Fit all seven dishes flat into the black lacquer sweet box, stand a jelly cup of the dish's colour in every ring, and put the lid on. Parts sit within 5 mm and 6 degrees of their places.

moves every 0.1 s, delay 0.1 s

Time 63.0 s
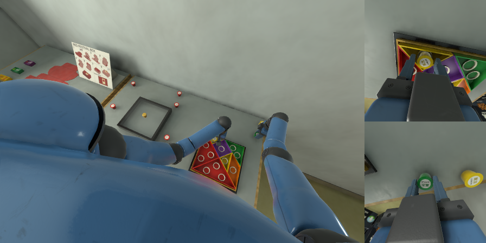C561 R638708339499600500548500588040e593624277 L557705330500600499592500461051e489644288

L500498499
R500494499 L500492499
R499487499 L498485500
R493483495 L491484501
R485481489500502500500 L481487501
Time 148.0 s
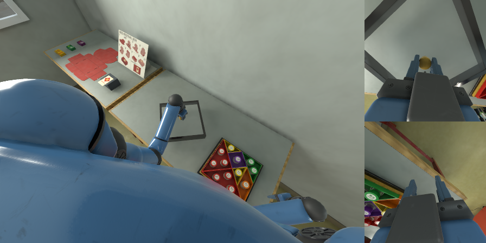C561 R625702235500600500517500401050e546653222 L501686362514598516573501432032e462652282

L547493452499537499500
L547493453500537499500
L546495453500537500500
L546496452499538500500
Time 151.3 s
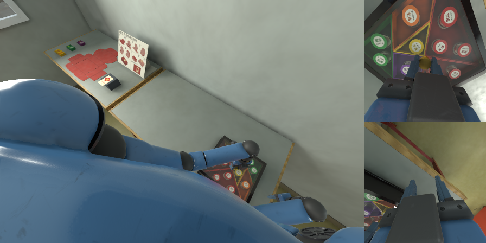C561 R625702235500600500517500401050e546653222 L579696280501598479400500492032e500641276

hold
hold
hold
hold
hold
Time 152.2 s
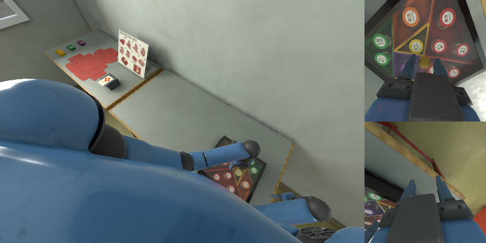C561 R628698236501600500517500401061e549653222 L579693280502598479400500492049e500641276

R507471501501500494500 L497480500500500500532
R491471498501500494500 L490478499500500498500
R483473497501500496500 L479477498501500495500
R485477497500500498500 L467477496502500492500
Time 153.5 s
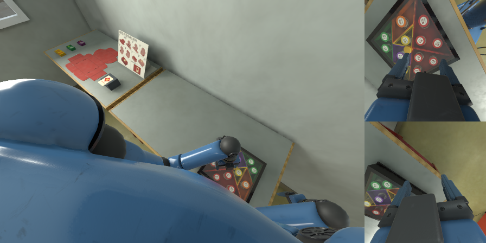C561 R626681236511599502517500401080e546653222 L558673278519597483402518492081e477651272

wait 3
R499500501
hold
R500499500
hold
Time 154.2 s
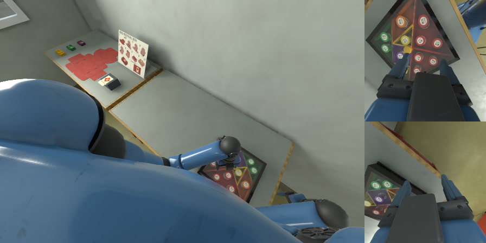C561 R625681236511599502517500401080e546653222 L558673278519597483402518492081e477651272

hold
hold
hold
hold
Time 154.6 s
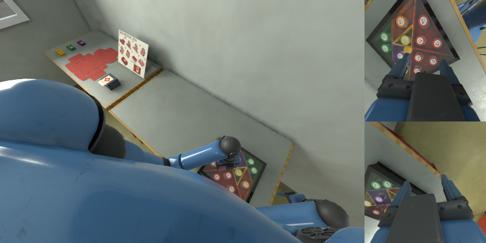C561 R625681236511599502517500401080e546653222 L558673278519597483402518492081e477651272

hold
hold
hold
hold
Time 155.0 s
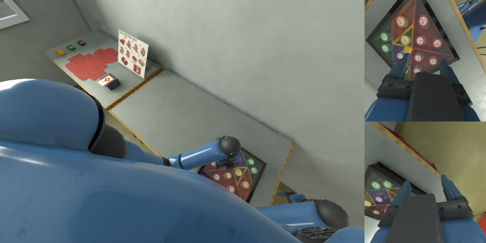C561 R625681236511599502517500401080e546653222 L558673278519597483402518492081e477651272

done
